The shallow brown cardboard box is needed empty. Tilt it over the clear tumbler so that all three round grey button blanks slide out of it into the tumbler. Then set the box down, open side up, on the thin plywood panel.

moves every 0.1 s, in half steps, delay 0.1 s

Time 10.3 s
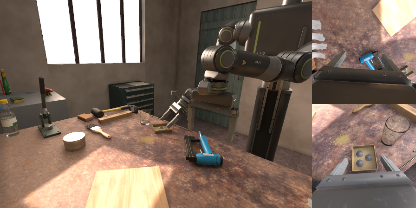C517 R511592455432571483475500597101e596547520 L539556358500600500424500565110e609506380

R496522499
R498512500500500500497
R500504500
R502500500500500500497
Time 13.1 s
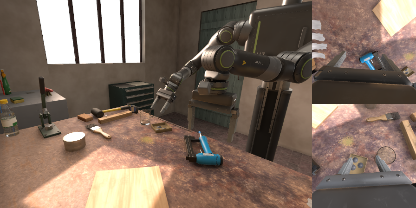C517 R500574462448576461435494576070e565518546 L539556358500600500424500565110e609506380

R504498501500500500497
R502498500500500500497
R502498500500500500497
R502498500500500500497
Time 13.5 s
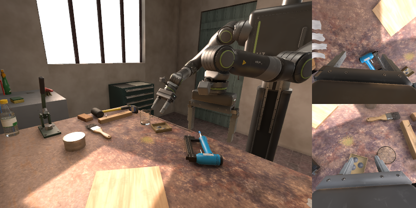C517 R500574462448576461435494576064e565518546 L539556358500600500424500565110e609506380

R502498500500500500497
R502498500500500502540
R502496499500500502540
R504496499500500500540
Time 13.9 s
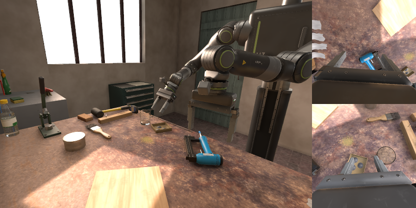C517 R500574462448576461435494576061e565518546 L539556358500600500424500565110e609506380

R502498500500500500540
R502498500500500500538
R502498500
hold
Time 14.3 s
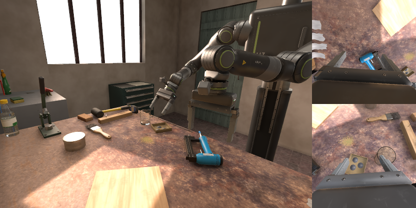C517 R500574462448576461435494576103e565518546 L539556358500600500424500565110e609506380

hold
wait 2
R511514497498508501500
R522530493495518503500
R536538488493528502500
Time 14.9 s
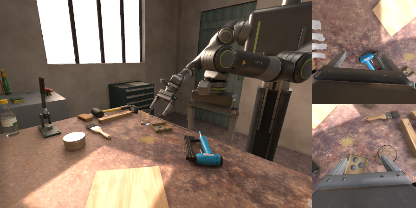C517 R502578461445575463440495580103e571524543 L539556358500600500424500565110e609506380

R543540486491534504497
R543546486491536504500
R536550488491532504500
R518548492495518503500
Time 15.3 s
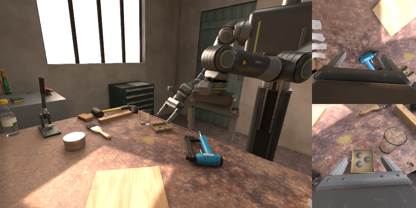C517 R510588458435571474462499593103e591541530 L539556358500600500424500565110e609506380

R499544496
R492532498500500500497
R496518499
R500506500498500500497
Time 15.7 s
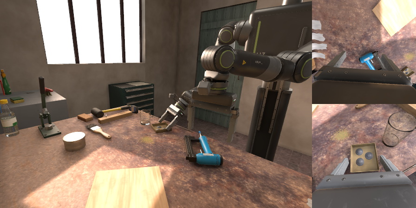C517 R509596458434571475464500593098e594544526 L539556358500600500424500565110e609506380

hold
R502498500500500500497
hold
R502498500500500500497
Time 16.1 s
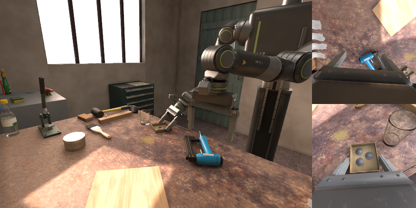C517 R509596457434571475464500593092e594544526 L539556358500600500424500565110e609506380

hold
R502498500500500500497
hold
R502494500502500500497
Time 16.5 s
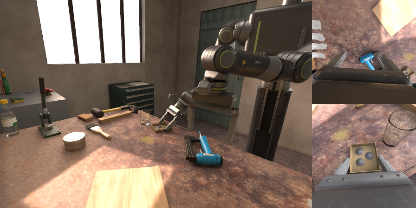C517 R509596458434571475464500593085e593544526 L539556358500600500424500565110e609506380

R502472500
R502444499500502500497
R499424496499514496497
R494416490500526492497
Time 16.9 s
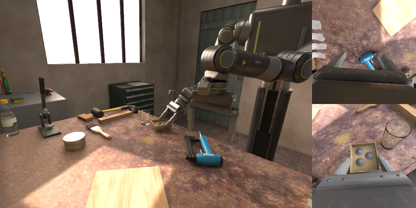C517 R509586457434572478469501595085e590542528 L539556358500600500424500565110e609506380

R489424487500530484497
R489434487501530480497
R488442491499530477497
R487448495498528475497
